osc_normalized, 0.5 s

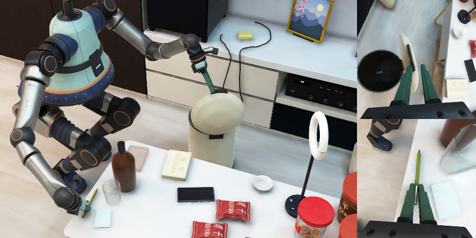R 343 -488 438, -8 49 -87, 99 14 0, 9. L 602 172 625, 50 -11 -86, 30 -91 29, 19. Camera 1120 -1351 1857, -31 69 -66, 92 40 -1

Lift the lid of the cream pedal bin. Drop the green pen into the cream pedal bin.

[-0.005, 0.005, 0.026, 0.000, 0.000, 0.000, 1.00, 0.004, -0.046, 0.019, 0.014, 0.019, -0.005, 0.51]
